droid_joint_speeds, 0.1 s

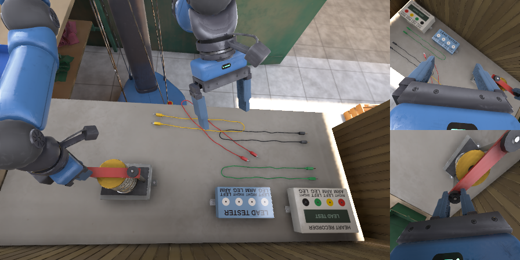R joints 1 45 59 0 -104 55, 679 -221 263, 0 0 -100, 83 57 0, 28. L joints -12 35 101 -13 -102 -164, 685 140 425, 58 10 -81, 18 -98 1, 94. Torso joints 833. Camera 835 -9 780, -33 20 -92, 29 95 10

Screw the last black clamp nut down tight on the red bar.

[0.01, 0.00, -0.01, 0.03, 0.01, 2.10, 0.99, 0.00, 0.00, -0.01, 0.00, 0.00, 0.00, 0.00, 0.000]
